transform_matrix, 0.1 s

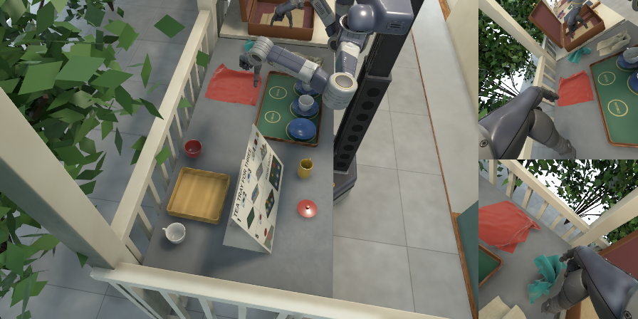R 362 -286 221, 0 0 -100, 100 0 0, 62, tips 15 -6 124, 15 99 125, 6 44 74, -10 40 66, -21 39 60. L 444 267 343, 6 2 -100, -37 93 -1, 96, tips 15 12 123, 23 -103 125, 7 -106 126, -10 -41 66, -21 -39 60. Base. Camera 323 1336 1270, 9 -56 -82, -99 -16 0
right matrix: 0.005 1.000 -0.002 0.362 1.000 -0.005 0.003 -0.286 0.003 -0.002 -1.000 0.221; gripper: 0.062; thumb: 0.015 -0.006 0.124; index: 0.015 0.099 0.125; middle: 0.006 0.044 0.074; ring: -0.010 0.040 0.066; little: -0.021 0.039 0.060
left matrix: -0.927 -0.369 0.065 0.444 -0.368 0.929 0.019 0.267 -0.067 -0.007 -0.998 0.343; gripper: 0.096; thumb: 0.015 0.012 0.123; index: 0.023 -0.103 0.125; middle: 0.007 -0.106 0.126; ring: -0.010 -0.041 0.066; little: -0.021 -0.039 0.060
base: 0.000 0.000 0.000

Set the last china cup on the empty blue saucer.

right matrix: 0.005 1.000 -0.002 0.363 1.000 -0.005 0.004 -0.286 0.004 -0.002 -1.000 0.221; index: 0.015 0.098 0.125; middle: 0.006 0.044 0.073; ring: -0.010 0.040 0.065; little: -0.022 0.039 0.059
left matrix: -0.897 -0.441 0.045 0.489 -0.440 0.898 0.019 0.275 -0.049 -0.002 -0.999 0.346; thumb: 0.015 0.011 0.123; index: 0.023 -0.106 0.124; middle: 0.006 -0.106 0.125
